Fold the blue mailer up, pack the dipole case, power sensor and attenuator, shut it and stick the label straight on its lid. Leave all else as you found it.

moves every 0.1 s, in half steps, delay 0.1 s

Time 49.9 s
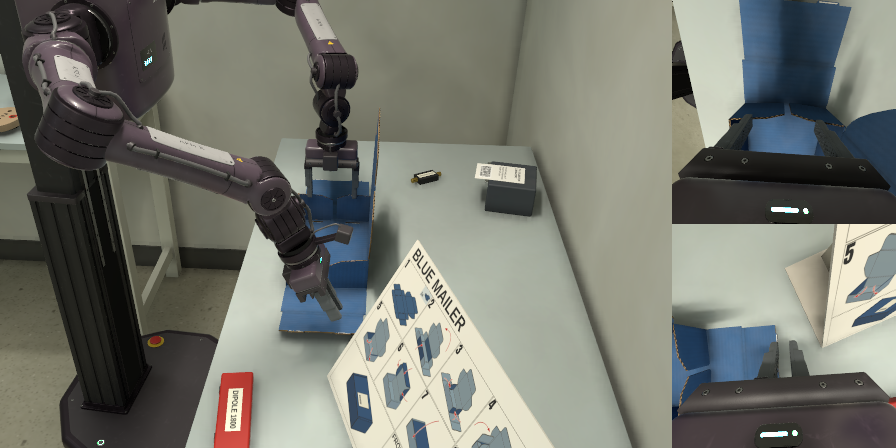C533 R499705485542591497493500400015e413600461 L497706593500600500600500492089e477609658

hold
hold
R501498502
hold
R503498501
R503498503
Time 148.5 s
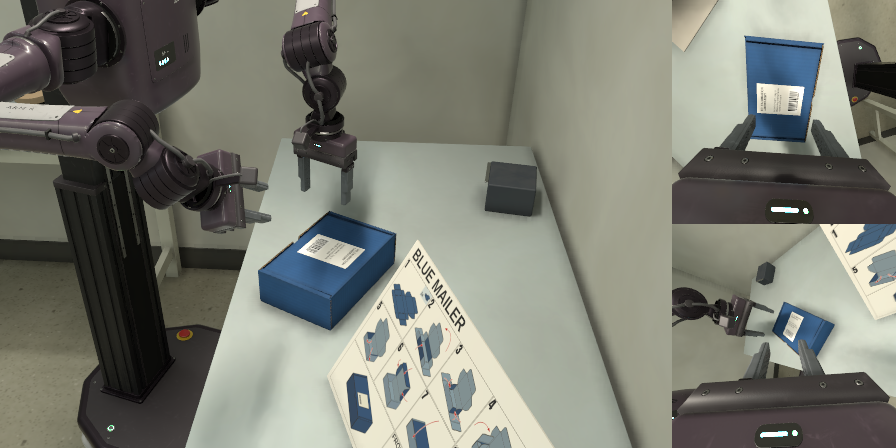C533 R471644486550558564511570429040e361597465 L494673539500600500416500554081e490579610

hold
hold
hold
hold
hold
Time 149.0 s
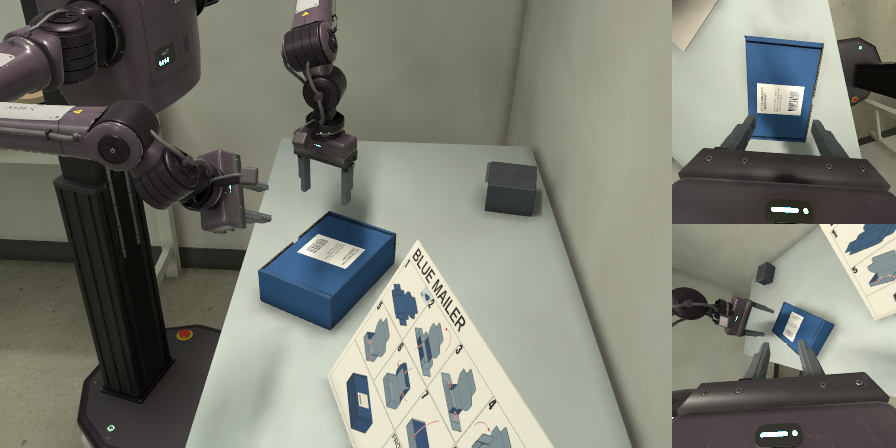C533 R471644486550558564511570429040e361597465 L494673539500600500416500554081e490579610

done
